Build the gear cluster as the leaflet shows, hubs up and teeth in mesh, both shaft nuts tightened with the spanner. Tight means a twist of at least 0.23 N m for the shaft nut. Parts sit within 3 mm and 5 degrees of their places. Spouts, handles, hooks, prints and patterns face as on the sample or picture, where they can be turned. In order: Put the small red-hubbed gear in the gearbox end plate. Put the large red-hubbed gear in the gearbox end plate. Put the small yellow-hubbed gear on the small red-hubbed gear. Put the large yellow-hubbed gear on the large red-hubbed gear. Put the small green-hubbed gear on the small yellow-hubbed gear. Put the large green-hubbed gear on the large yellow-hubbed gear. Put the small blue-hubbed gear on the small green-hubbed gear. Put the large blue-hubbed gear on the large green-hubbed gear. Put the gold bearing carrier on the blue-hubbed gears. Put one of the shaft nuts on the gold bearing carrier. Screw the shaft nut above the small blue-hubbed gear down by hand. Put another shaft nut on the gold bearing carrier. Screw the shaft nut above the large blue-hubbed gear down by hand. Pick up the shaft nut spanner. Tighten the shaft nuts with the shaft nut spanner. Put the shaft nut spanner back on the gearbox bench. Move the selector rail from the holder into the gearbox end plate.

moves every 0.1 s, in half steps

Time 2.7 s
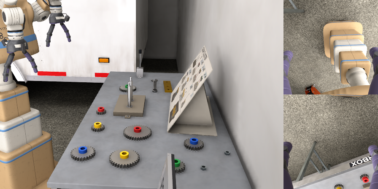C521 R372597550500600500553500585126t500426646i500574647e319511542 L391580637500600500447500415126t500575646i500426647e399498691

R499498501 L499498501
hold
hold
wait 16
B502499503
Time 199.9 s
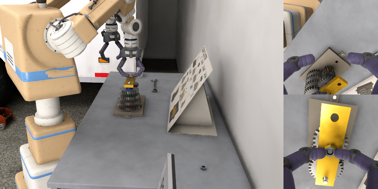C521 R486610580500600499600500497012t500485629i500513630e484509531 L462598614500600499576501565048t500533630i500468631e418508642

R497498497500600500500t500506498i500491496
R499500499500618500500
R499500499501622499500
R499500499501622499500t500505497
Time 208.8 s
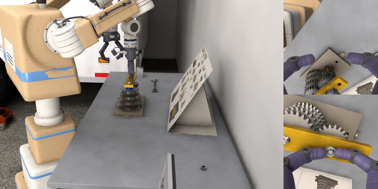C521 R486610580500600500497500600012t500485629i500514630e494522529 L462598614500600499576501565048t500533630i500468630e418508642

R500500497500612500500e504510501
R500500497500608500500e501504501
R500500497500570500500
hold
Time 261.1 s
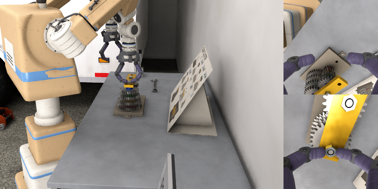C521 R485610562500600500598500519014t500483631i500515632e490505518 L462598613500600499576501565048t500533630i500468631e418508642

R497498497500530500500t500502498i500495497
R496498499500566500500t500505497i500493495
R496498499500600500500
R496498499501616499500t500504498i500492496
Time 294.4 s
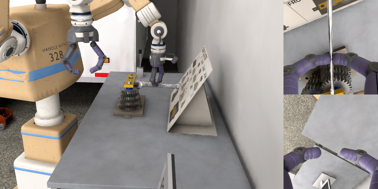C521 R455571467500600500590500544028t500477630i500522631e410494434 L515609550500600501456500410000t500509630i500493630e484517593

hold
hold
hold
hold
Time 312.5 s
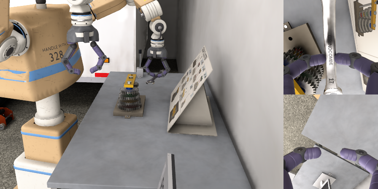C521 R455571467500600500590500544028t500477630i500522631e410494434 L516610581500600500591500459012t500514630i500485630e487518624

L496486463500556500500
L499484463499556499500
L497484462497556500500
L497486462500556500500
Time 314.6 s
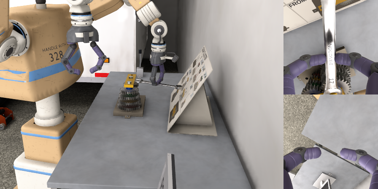C521 R455571467500600500590500544028t500477630i500522631e410494434 L515608550500600500457500410012t500514630i500485630e484516593

hold
L497498503i500504498
L489502509
L481506512
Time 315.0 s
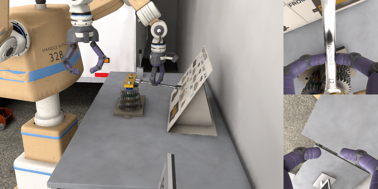C521 R455571467500600500590500544028t500477630i500522631e410494434 L515608550500600500457500410012t500514630i500485630e484516594

L478506512
L478506509
L480504506
L482500505
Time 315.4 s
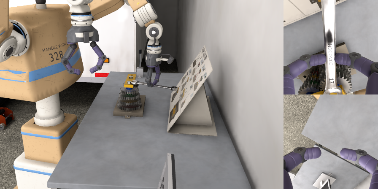C521 R455571467500600500590500544028t500477630i500522631e410494434 L510610552500600500457500410012t500514630i500485630e484516596

L485498505
L485498505
hold
hold
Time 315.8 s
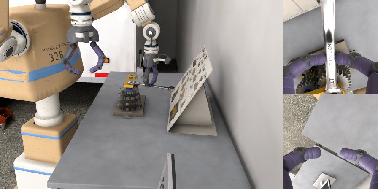C521 R455571467500600500590500544028t500477630i500522631e410494434 L508611552500600500457500410012t500514630i500485630e485515598

hold
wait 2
L497498506
hold
hold
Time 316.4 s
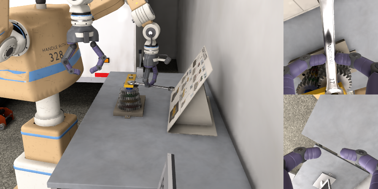C521 R455571467500600500590500544028t500477630i500522631e410494434 L508611553500600500457500410012t500514630i500485630e485515598

hold
L494498503
L489498503
L486496503
L487496505
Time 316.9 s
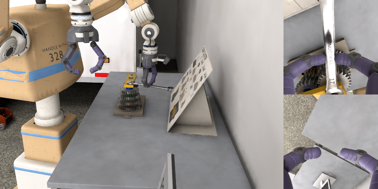C521 R455571467500600500590500544028t500477630i500522631e410494434 L507611553500600500457500410012t500514630i500485630e485515599

L490496502500504500500
L493496496500508500500
L491498492500514500500
L488498489500520500500
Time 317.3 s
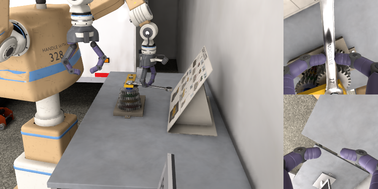C521 R455571467500600500590500544028t500477630i500522631e410494434 L505611552500600500452500412012t500514630i500485630e484515598

L487496485500526500500
L484496482500530500500
L482498481500532500500
L481498482500532500500
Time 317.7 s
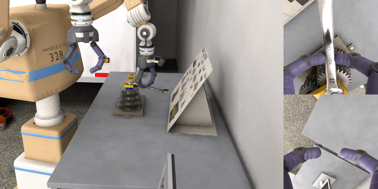C521 R455571467500600500590500544028t500477630i500522631e410494434 L503611548500600500435500424012t500513630i500485630e483514594

L480496484499530501500
L480496484499530501500
L481496488500524500500
L484496491500520500500
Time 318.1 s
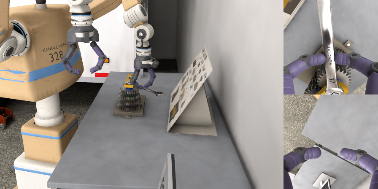C521 R455571467500600500590500544028t500477630i500522631e410494434 L500611545500600500421500439012t500513630i500484630e481513591

L487496493500514500500
L490498496500508500500i500507497
L493498499499504501500
hold
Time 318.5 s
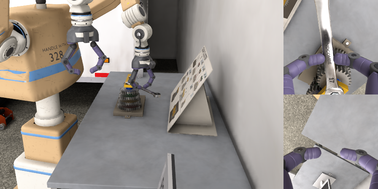C521 R455571467500600500590500544028t500477630i500522631e410494434 L498611544500600500417500445012t500512629i500483631e481513590

hold
L499498501500494500500t500499500
L502498504500490500500i500508496
L503498506500490500500
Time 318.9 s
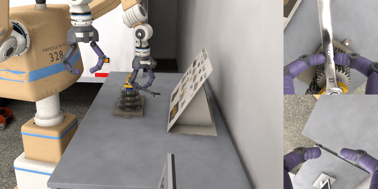C521 R455571467500600500590500544028t500477630i500522631e410494434 L499611544499600500419499442012t500512629i500484631e481513591

L503498506
L502496504499496499500
hold
L503496500
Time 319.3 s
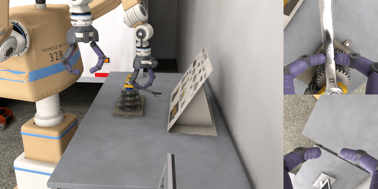C521 R455571467500600500590500544028t500477630i500522631e410494434 L499611544499600500421499439012t500513630i500485631e482513592

L504498498501500499500
L507498496t500497498i500508495
L507498496
L504496496t500496498i500509495
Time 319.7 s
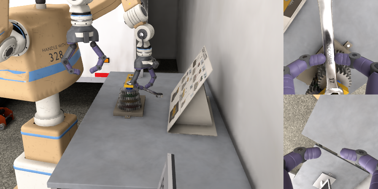C521 R455571467500600500590500544028t500477630i500522631e410494434 L501611544500600500421500439012t500513630i500485631e481514590

L501496499t500495498i500510494
hold
Lt500494497i500512493
hold
L501496499t500493496i500513492
L506496497
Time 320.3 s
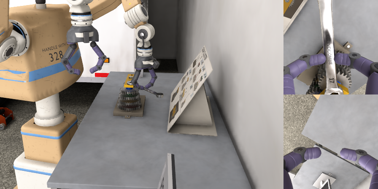C521 R455571467500600500590500544028t500477630i500522631e410494434 L501611543500600500421500439012t500513630i500485631e481514590

L508498494t500492496i500515491
L510498493
L512496493t500491495i500516490
L515494492
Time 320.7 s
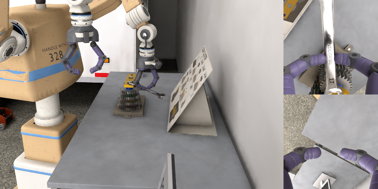C521 R455571467500600500590500544028t500477630i500522631e410494434 L504610541500600500421500439011t500513630i500486630e481515587

L514490491
L512484493t500489493
L507468496
L501454501499496499500t500487491i500515492
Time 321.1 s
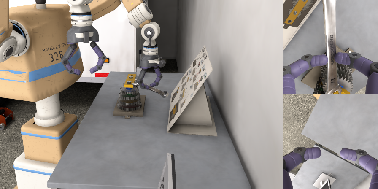C521 R455571467500600500590500544028t500477630i500522631e410494434 L507607539500600500421500439009t500514632i500489627e480514585

L499450510500480500500
L499456518500460500500t500485490i500514494
L501462525500448500500t500484488i500514494
L501472534500446500500
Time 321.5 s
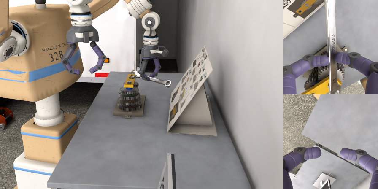C521 R455571467500600500590500544028t500477630i500522631e410494434 L507599542500600500438500422005t500513633i500492625e479510589

L501480540500444500500t500483486i500511497
L501486542500444500500t500486490i500514494
L503492544500446500500i500515493
L501496545500444500500i500516492
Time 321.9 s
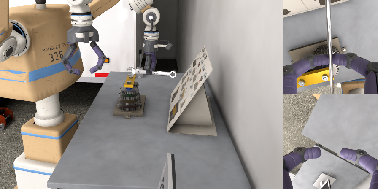C521 R455571467500600500590500544028t500477630i500522631e410494434 L508596550500600500473500404000t500508629i500491628e481509597

L501500545500444500500t500486490i500517491
L503502544501444501500
L503502544501444501500
L501504545500444500500
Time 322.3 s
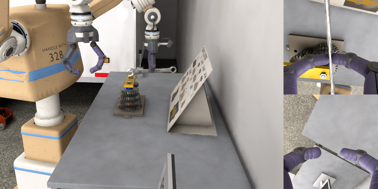C521 R455571467500600500590500544028t500477630i500522631e410494434 L509597559500600500515500401000t500508630i500491629e483511606

L501504545500446500500
L503504544501446501500
L501506542501444501500e502504530
L501508542500444500500e500502533
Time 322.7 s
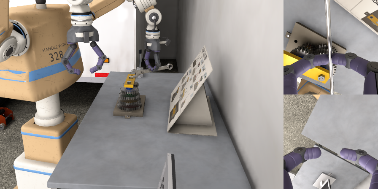C521 R455571467500600500590500544028t500477630i500522631e410494434 L510598568499600500553501415000t500508630i500491629e485513615

L501506542500444500500e501506534
L501506542500444500500
L501508542500446500500
L501510542501446499500
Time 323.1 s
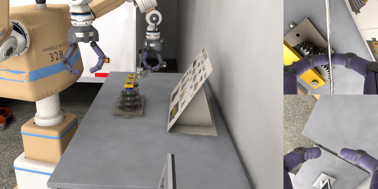C521 R455571467500600500590500544028t500477630i500522631e410494434 L510601577500600500582500443000t500508630i500491629e485515623

L503510541503444500500
L503508541501444501500
L501508540500446500500e494502530
L500510541500444500500e491498527
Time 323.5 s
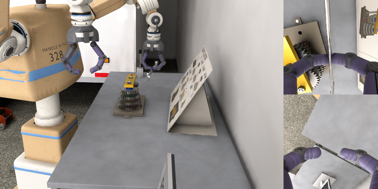C521 R455571467500600500590500544028t500477630i500522631e410494434 L511603586499600500598501480000t500508630i500491629e485517630

L500508541500444500500e494504527
L501510542500444500500e497512530
L503510541501446499500
L503510541501444499500
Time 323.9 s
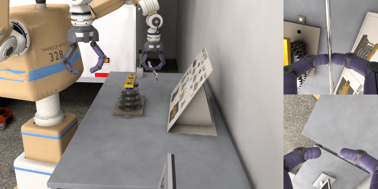C521 R455571467500600500590500544028t500477630i500522631e410494434 L512606595500600500598500521000t500508630i500491629e483519637

L501510540500446500500t500486488
L501510540500444500500
L501510540500446500500
L501510540500446500500
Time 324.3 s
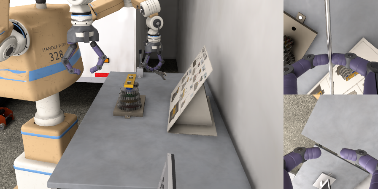C521 R455571467500600500590500544028t500477630i500522631e410494434 L513609603500600500581501558000t500508630i500491629e482523644

L501512540501446499500
L500512538501446499500
L501512540500444500500
L503512538500444500500e492510517
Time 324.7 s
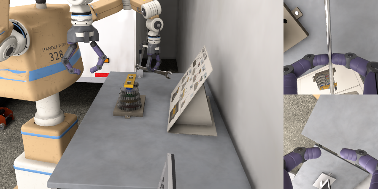C521 R455571467500600500590500544028t500477630i500522631e410494434 L514612611500600500552500585000t500507630i500491629e480527650

L501512540501444501500
L501512537500446500500
L500514538501444499500
L501514540501444499500
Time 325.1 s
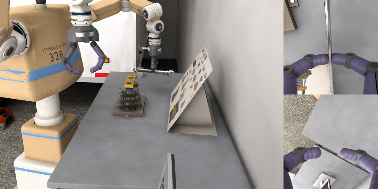C521 R455571467500600500590500544028t500477630i500522631e410494434 L515616620500600500514500599000t500508630i500491629e477530654

L501514540500444500500
L501514537500444500500
L501514537501444499500
L501516537501444499500
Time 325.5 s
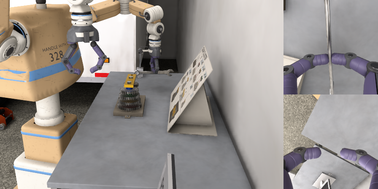C521 R455571467500600500590500544028t500477630i500522631e410494434 L515620628500600500472500596000t500508630i500491629e475534659

L501516534500446500500
L501518534500446500500e495510509
L501520534500446500500i500517491
L501520534501444499500
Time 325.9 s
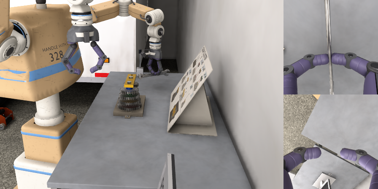C521 R455571467500600500590500544028t500477630i500522631e410494434 L516624636499600500437500578000t500507630i500491630e473537662

L501522531501444499500
L500524530501446499500
L499524527500446500500
L501528525500444500500
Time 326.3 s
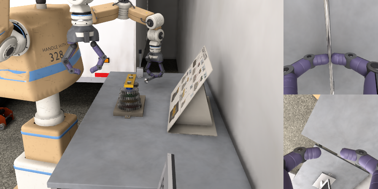C521 R455571468500600500590500544028t500477630i500522631e410494434 L517630642500600500411500546000t500507630i500491630e472541664

L501530520500446500500
L498532514501448499500
L497530509501462499500
L497528503501478499500
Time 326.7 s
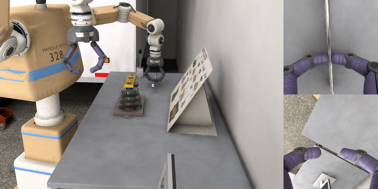C521 R455571468500600500590500544028t500477630i500522631e410494434 L517638646499600500401499512000t500507630i500491630e472545664

L497524500500490500500
L497522500
L497516500
hold
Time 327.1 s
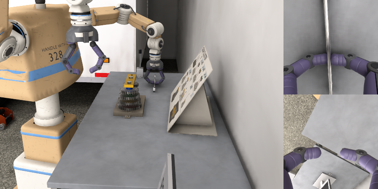C521 R455571467500600500590500544028t500477630i500522631e410494434 L517642646500600500400499507000t500506627i500490630e473547664

Lt500489492i500519489
hold
Lt500491495i500515493
L500502500t500497498i500505498
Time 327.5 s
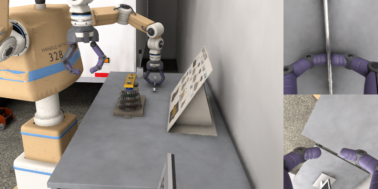C521 R455571467500600500590500544028t500477630i500522631e410494434 L517642646500600500400500507000t500507626i500490630e473547664

L500500500t500501500i500499500
L497498500t500503500i500497500
L497498500t500504501i500495500
L499492501t500514504i500488500
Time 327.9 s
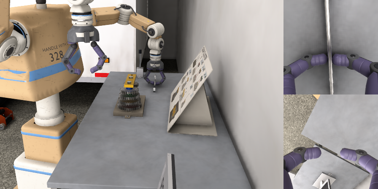C521 R455571468500600500590500544028t500477630i500522631e410494434 L517642646499600500400499508008t500511627i500486630e473547664

L501486499t500516505i500490501
L507486498t500510502
L510490498t500502500i500498500
L513494498
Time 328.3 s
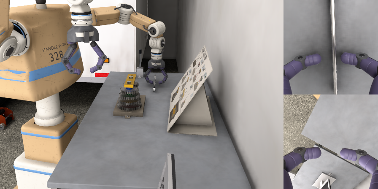C521 R455571467500600500590500544028t500477630i500522631e410494434 L519640646499600500400499508029t500523630i500478631e474546663

L514496497
L514496497
L514496500
L513496498
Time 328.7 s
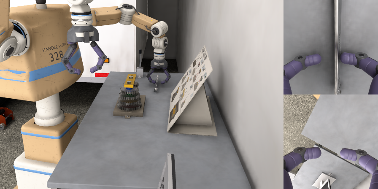C521 R455571467500600500590500544028t500477630i500522631e410494434 L523640646499600500400499508028t500522630i500478631e476547660

L510496498
L507496498
hold
hold
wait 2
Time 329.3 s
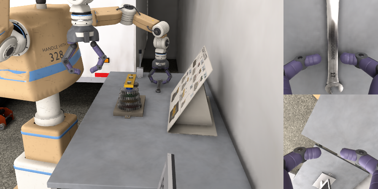C521 R455571468500600500590500544028t500477630i500522631e410494434 L524640646499600500400499508028t500522630i500478631e478547658

hold
L496496496
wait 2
L499496499
hold
L499494499t500502500i500498500
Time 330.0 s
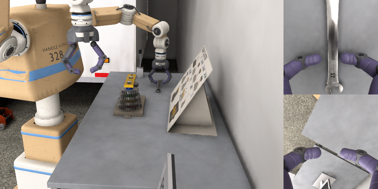C521 R455571467500600500590500544028t500477630i500522631e410494434 L524640646499600500400499508028t500522630i500478631e478547658

L497480500500504500500
L499466499499512499500
L499464499497532500500
L501468499497552500500e504476493
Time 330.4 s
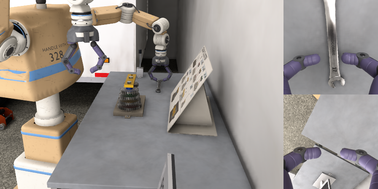C521 R455571468500600500590500544028t500477630i500522631e410494434 L524635646500600499402500518032t500524630i500476631e477544659

L504470498497564500500
L506470497496568502500
L507472498497566503500
L508472497497568503500
